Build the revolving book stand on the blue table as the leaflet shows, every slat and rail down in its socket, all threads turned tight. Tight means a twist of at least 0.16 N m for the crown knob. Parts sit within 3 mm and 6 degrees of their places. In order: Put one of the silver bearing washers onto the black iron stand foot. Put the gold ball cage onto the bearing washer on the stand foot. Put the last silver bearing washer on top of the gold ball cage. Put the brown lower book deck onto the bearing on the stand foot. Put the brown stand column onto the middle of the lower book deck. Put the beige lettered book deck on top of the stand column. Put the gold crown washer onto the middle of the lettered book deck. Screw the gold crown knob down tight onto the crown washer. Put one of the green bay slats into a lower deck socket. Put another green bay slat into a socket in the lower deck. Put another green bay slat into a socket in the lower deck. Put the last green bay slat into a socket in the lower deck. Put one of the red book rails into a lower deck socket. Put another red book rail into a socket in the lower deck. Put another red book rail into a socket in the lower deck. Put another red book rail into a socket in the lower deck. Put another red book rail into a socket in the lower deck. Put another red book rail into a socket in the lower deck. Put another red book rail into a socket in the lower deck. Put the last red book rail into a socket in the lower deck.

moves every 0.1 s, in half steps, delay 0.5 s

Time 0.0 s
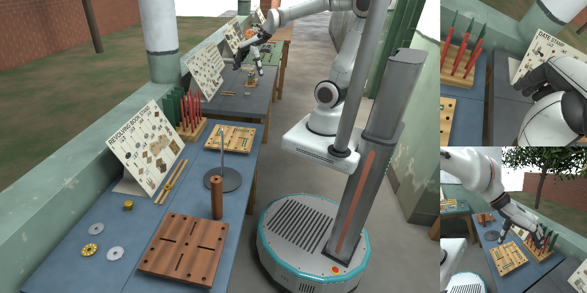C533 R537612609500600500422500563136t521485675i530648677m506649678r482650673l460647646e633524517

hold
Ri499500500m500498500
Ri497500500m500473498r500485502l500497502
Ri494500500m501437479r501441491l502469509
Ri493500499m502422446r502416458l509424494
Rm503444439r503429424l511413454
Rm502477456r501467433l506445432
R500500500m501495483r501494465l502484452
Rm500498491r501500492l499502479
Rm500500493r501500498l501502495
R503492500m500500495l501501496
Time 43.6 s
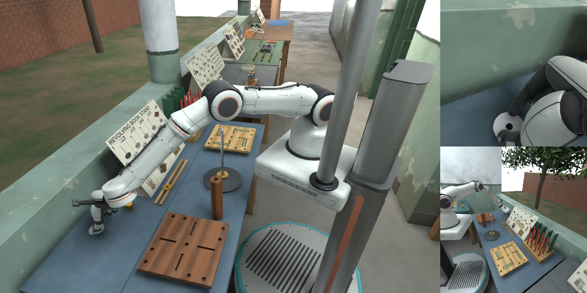C533 R385697423466592483457501590015t522541677i522591678m510563589r485561579l469560572e504579437

R548432538498460476500
R552436540499460477500
R559438542500460482500
R570438548501460483500
R579434556501460486500
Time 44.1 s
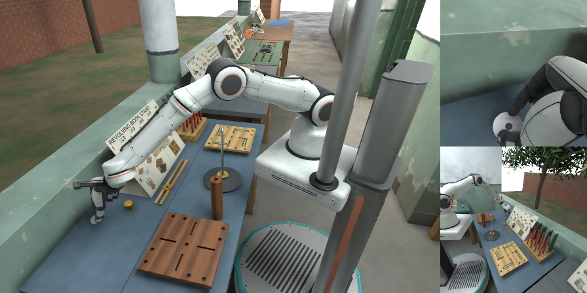C533 R390683427477595478445506583015t522541677i522591678m510564589r485561579l469560572e507563443

R587434560501460489500
R594436562502462493500
R595440563500464494500
R594444562500468494500
R590448560500470497500
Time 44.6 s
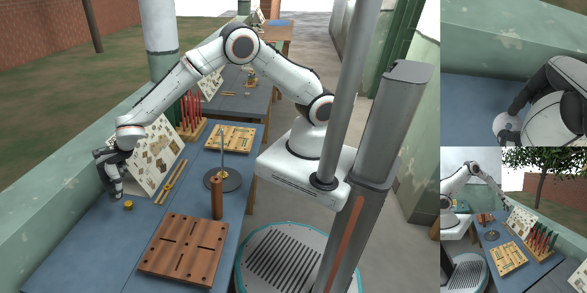C533 R406667437503597475420518558015t522542677i522591678m510564589r485561579l469560572e518541455

R587452557499472498500
R585456557496474498500
R583456555494476500500
R585458554496476501500
R585456554496476501500
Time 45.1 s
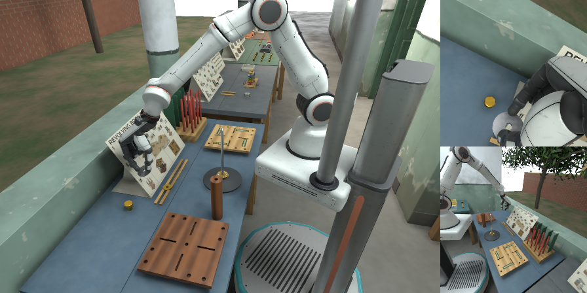C533 R431651454515597480406521528015t522542677i522591678m510564589r485561579l469560572e538522466

R586456558494476502500
R589456561491476502500
R595456563488474502500
R599454568485472504500
R601454569484472506500
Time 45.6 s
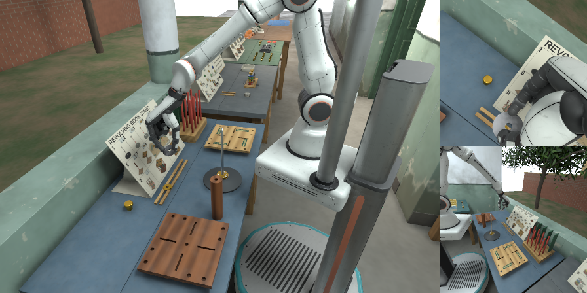C533 R454639469517597483402518505015t522542677i522591678m510564589r485561579l469560572e560513472

R598462569481470506500
R590474566479468502500
R569492554479474500500
R538512533485482497500
R516520513492490496500
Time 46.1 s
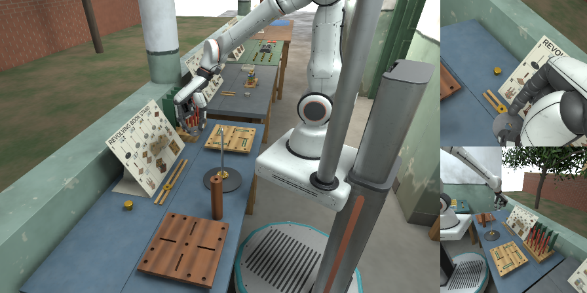C533 R479627485515597479402511481015t522542677i522591678m510564589r485561579l469560572e580509471

hold
hold
R503498500500500497500
hold
hold
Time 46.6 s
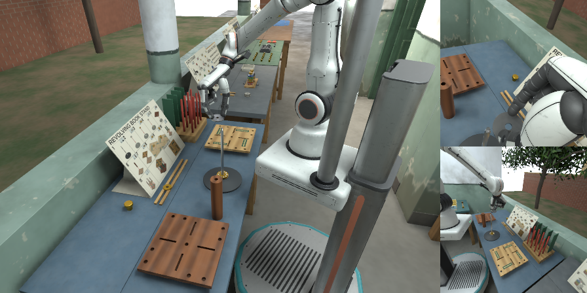C533 R499622499514593467409499458015t522542677i522591678m510564589r485561579l469560572e578509475

hold
hold
R500500500
hold
R502500499
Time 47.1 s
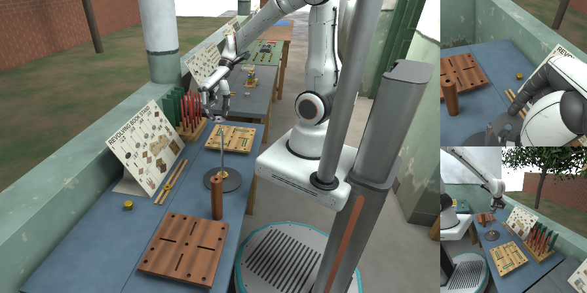C533 R499623500516593466410500457015t522542677i522591678m510564589r485561579l469560572e576510477

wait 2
R508500485
R514504470
R517510465
R516514466
R510518481
R505520493
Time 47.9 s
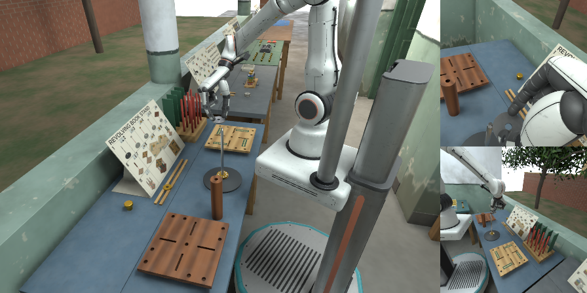C533 R499624499516593466410500457015t522542677i522591678m510564589r485561579l469560572e576510477

R503524500
R500522500
R500522500
R503526500
R503548500
